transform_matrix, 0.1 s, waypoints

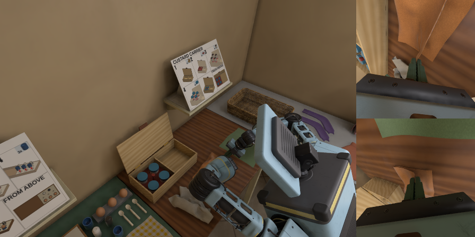R 525 -149 45, 42 34 -84, -87 -11 -48, 2. L 502 95 46, 43 28 -86, -87 -10 -48, 2. Base. Camera 132 733 1141, 51 -57 -65, -74 -67 0
right matrix: 0.255 -0.869 0.423 0.525 -0.933 -0.106 0.345 -0.149 -0.255 -0.483 -0.838 0.045; gripper: 0.002
left matrix: 0.224 -0.872 0.434 0.502 -0.954 -0.104 0.282 0.095 -0.201 -0.477 -0.855 0.046; gripper: 0.002
base: 0.000 0.000 0.000

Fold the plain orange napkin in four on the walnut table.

right matrix: 0.249 -0.873 0.420 0.525 -0.933 -0.099 0.347 -0.149 -0.261 -0.478 -0.839 0.046; gripper: 0.000
left matrix: 0.222 -0.878 0.423 0.502 -0.954 -0.105 0.282 0.095 -0.203 -0.466 -0.861 0.047; gripper: 0.000
